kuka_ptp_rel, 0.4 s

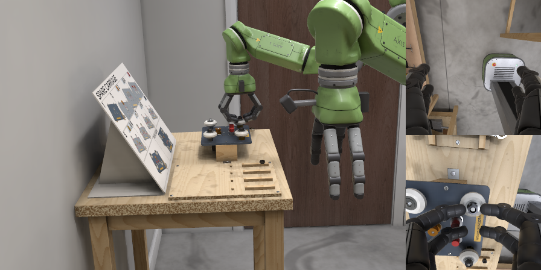R joints 19 -1 46 62 128 137 -76, 499 -345 901, 0 0 -100, -100 -7 0, 18, tips 18 -17 131, 18 17 131, -18 16 130, -18 -16 131. L joints 29 -36 90 64 73 -162 134, 385 363 1009, 0 0 -100, 0 -100 0, 126, tips 18 74 147, 18 -74 147, -18 -74 147, -18 74 147. Torso joints 771. Base. Camera 584 1164 1336, 2 -95 -30, -100 -1 -5

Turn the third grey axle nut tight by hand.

R: PTP_REL {A1 1.67, A2 -5.61, A3 8.64, A4 -4.73, A5 2.81, A6 -3.42, A7 -46.41}
R: GRIP(17.6)
L: PTP_REL {A1 -0.01, A2 0.06, A3 -0.03, A4 -0.04, A5 -0.01, A6 0.01, A7 0.00}
